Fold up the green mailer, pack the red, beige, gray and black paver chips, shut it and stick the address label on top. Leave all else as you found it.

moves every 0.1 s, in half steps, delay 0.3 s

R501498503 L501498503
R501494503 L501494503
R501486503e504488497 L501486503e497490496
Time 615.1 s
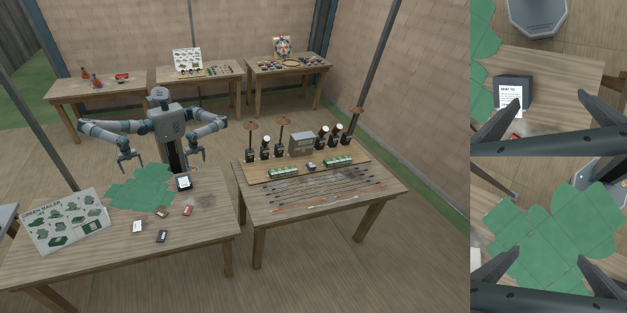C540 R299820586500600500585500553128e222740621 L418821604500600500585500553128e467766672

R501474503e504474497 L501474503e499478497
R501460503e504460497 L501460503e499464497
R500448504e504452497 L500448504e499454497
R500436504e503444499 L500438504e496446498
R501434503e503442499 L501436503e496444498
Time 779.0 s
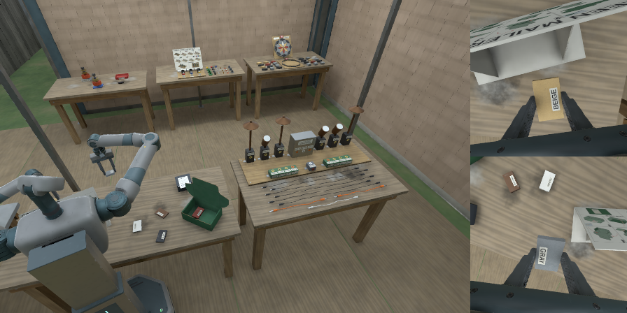C540 R289785543500600500411500455054e369722544 L193826511500600499411500455054e151758432

B480466418
B480465417
B479466417
B479466418
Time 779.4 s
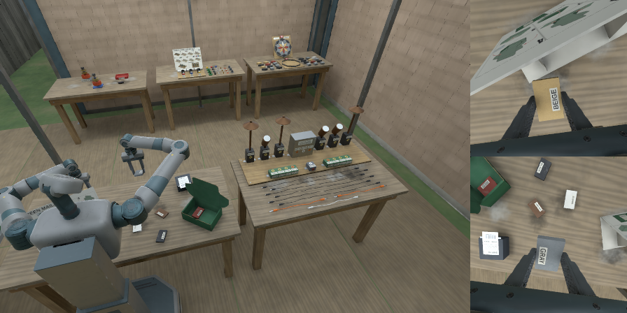C540 R340785541500600500403500477054e417722524 L239826533500600499403499477054e179758465

B480467419
R497496496501500498500 B481468422
L498498499501500498500 B482470426
L496498498 B484472431
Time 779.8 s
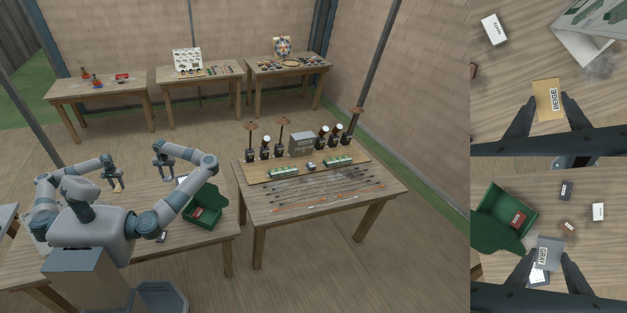C540 R392785527500600500400500501054e462722492 L292825543499600500400499502054e217758492

B485474437
B486476443
B488479450
B490482457
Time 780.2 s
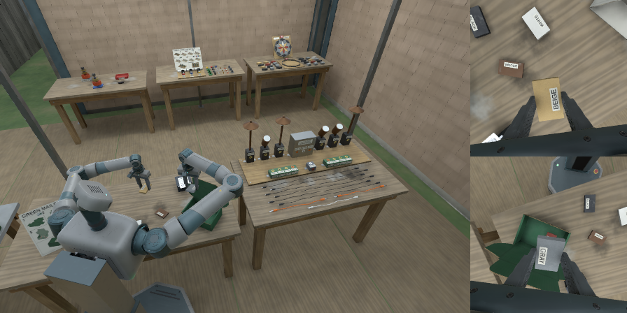C540 R429785507500600500402500520054e494722454 L334825543500600500402500521054e255758508

B492486465
B494489474
B497493483
B499496492
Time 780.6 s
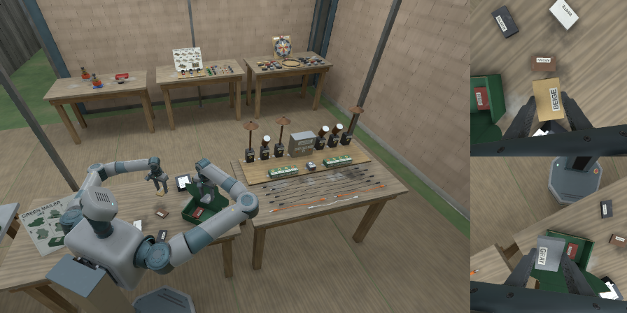C540 R455785486500600500406500535054e511722424 L366825536500600500407500536054e284758514

hold
hold
hold
R498496495
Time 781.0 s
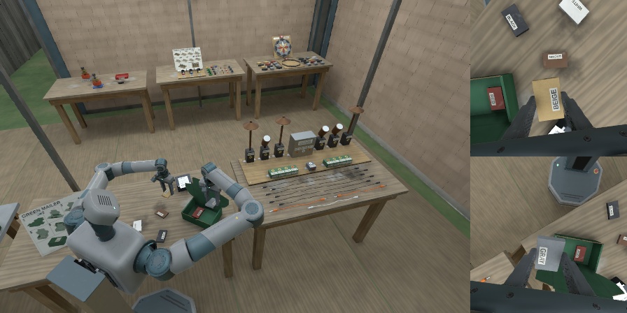C540 R464785478500600500409500540054e517722412 L378825532500600500409500541054e294758515

hold
hold
hold
hold
